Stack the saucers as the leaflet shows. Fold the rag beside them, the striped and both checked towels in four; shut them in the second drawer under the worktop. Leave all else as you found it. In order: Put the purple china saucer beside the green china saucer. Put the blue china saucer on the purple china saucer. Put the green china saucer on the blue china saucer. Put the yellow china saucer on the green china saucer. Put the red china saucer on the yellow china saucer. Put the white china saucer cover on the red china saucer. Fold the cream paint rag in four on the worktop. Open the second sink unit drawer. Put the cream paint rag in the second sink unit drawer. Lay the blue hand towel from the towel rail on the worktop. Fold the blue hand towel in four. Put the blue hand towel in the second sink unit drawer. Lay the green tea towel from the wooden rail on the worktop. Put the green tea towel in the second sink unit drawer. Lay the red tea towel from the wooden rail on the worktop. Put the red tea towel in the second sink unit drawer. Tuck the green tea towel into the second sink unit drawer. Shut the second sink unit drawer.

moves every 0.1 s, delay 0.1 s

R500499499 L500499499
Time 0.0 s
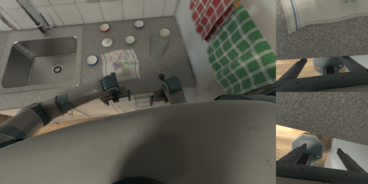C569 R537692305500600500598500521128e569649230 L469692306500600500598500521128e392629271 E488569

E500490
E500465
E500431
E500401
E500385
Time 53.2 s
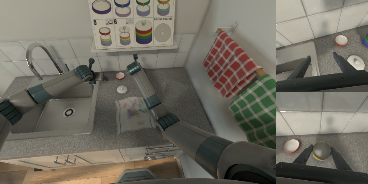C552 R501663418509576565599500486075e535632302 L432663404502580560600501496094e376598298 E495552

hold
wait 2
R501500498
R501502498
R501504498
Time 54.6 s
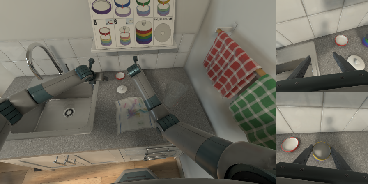C552 R501667418509576565599500486075e535633301 L432663404502580560600501496094e376598298 E495552

R501499499
hold
hold
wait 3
R501499499500500500519
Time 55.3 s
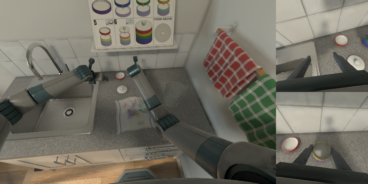C552 R501667418509576565599500486075e535633301 L432663404502580560600501496094e376598298 E495552

hold
hold
R501498499
hold
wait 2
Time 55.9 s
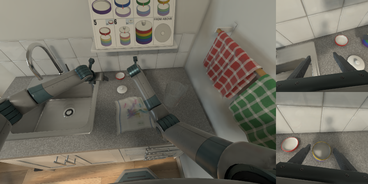C552 R501667418509576565599500486094e535633301 L432663404502580560600501496094e376598298 E495552

R500493490 L507500501
R500487481 L513501504501501500500
R500480468500499501500 L521502507
R503478459500498501500 L526503509502502500500
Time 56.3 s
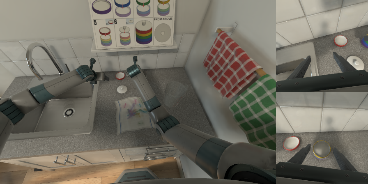C552 R501664413509576565599500486094e535636297 L435663405502579561600500495094e378599300 E495552

R506478453499496500500 L529503511
R509481450498494500500 L531504512502502500500
R512484448497493500500 L531504512
R513486447497493500500 L530504512502502500500
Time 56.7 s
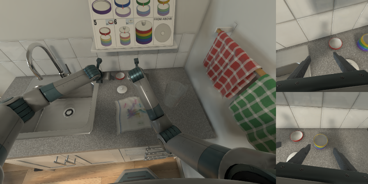C552 R503657398505577564600501492094e539642288 L444665409504578562600501494094e386602304 E495552

R513487447497493500500e518516474 L530505512
R513488447497494500495e518515475 L529505513502501500500
R513490446497494500500 L527505515502501500500
R514492445496495500500 L525506516e527501514
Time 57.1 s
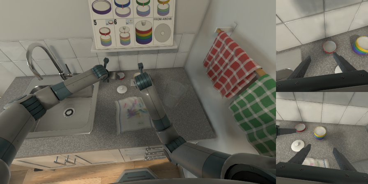C552 R507653381500578562600501499089e544648279 L453667414505577563600500492094e394604308 E495552

R514494445496496499495 L522508518501501500500
R513496445496496499500 L519509520
R513497445496496499495 L517511521
R513497445496497500500 L514512522
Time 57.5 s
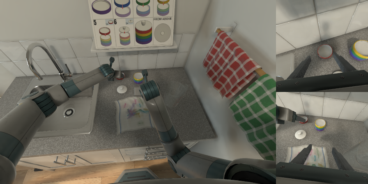C552 R511651363497581559600500505079e548652269 L460671421505577564600500491094e403604313 E495552

R513497448496497500495 L511513521
R511497454496497500500 L508512518
R509498462497498500496 L505510514
R507498471497498499500 L504508510
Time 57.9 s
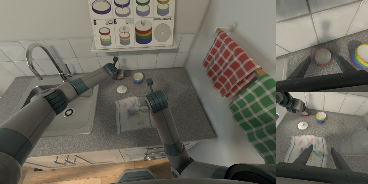C552 R514650348495583556600501508070e551655259 L463675427505577564600500491094e412604316 E495552

R504499481 L502505506
hold
hold
hold
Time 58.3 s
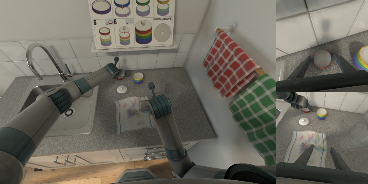C552 R515650343495584554600500509070e552655257 L463677429505577564600500491094e415604317 E495552

R501499499
hold
L500499499500500500495
hold
L500499499500500500495
hold
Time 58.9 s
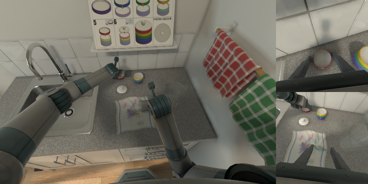C552 R515650343495584554600500509070e552655257 L463677429505577564600500491085e415604317 E495552

L500498498501500500495
hold
L500499498500500500495
hold
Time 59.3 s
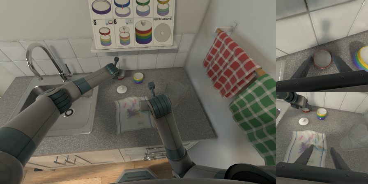C552 R516650343495584554600500509070e552655257 L463677429505576564600500491075e414605316 E495552

L500499499500500500495
hold
hold
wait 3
L502492494
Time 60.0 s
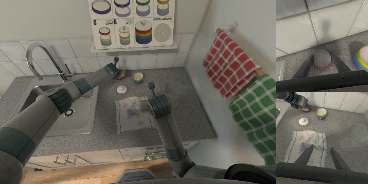C552 R515650343495584554600500509070e552655257 L463677429505577564600500491075e414605316 E495552

L504485488
L509476481500501500500
L514472476500503500500e482494498
L520470475500504499500e484493499
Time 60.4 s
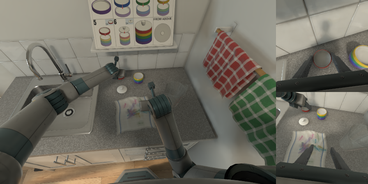C552 R516650343495584554600500509070e552655257 L466671424506576564600500490075e409604315 E495552

L525472476500505499500e489492501
L531475479500506500500
L536478484500507500500
L541481488500507500500
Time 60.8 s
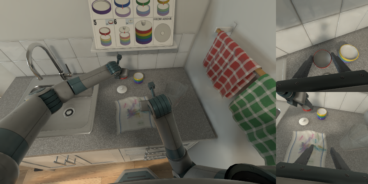C552 R516650343495584554600500509070e552655258 L475663418510576564599500484075e407602316 E495552

L543485492500507500500
L544489497500507500500
L545493501500507500500
L542497504500506500500
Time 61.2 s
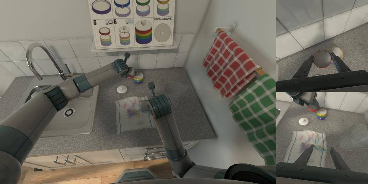C552 R515650343495584554600500509070e552655258 L489659416515576563597500476075e414601318 E495552

L538500505500505500500
L531500504500504500500e527495508
L523500503e521495506
L514499501
